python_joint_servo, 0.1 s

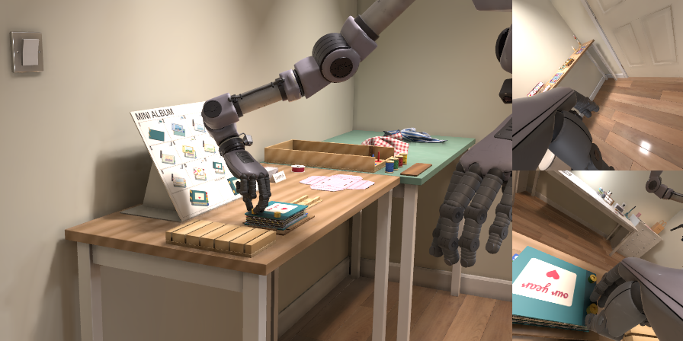R joints 28 31 35 59 -96 -134, 374 -473 51, -1 5 -100, -23 97 5, 18, tips 15 30 124, 22 63 125, 5 63 125, -11 40 66, -27 37 60. L joints 22 23 85 23 -71 -2, 593 425 239, 0 0 -100, -100 0 0, 96, tips 15 12 123, 26 -105 124, 5 -106 125, -16 -106 122, -40 -102 103. Torso joints 770. Base. Camera 1124 891 439, -47 -86 -19, -88 48 1
right.servo_j([0.482, 0.537, 0.617, 1.029, -1.678, -2.332])
right.gripper.move(0.018)
right.move_thumb(0.015, 0.030, 0.124)
right.move_index(0.022, 0.063, 0.125)
right.move_middle(0.005, 0.063, 0.125)
right.move_ring(-0.011, 0.040, 0.066)
right.move_little(-0.027, 0.037, 0.060)
left.servo_j([0.386, 0.395, 1.484, 0.405, -1.231, -0.035])
left.gripper.move(0.096)
left.move_thumb(0.015, 0.012, 0.123)
left.move_index(0.026, -0.105, 0.124)
left.move_middle(0.005, -0.106, 0.125)
left.move_ring(-0.016, -0.106, 0.122)
left.move_little(-0.040, -0.102, 0.103)
torso.move(0.770)
base.move(0.000, 0.000, 0.000)

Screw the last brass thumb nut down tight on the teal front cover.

right.servo_j([0.499, 0.532, 0.579, 1.016, -1.668, -2.349])
right.move_index(0.022, 0.064, 0.125)
right.move_ring(-0.011, 0.039, 0.066)
